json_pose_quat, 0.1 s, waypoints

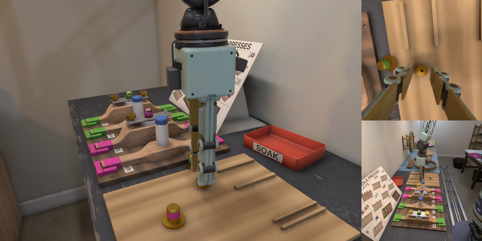R 622 -300 44, 0 0 -100, -24 -97 0, 41. Camera 398 -697 329, 38 85 -37, 90 -42 -3
{"arm": {"position": [0.622, -0.300, 0.044], "rotation": [0.000, 0.993, -0.120, 0.002], "gripper": 0.041}}

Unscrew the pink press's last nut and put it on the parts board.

{"arm": {"position": [0.618, -0.288, 0.089], "rotation": [0.000, 0.963, -0.269, -0.001]}}
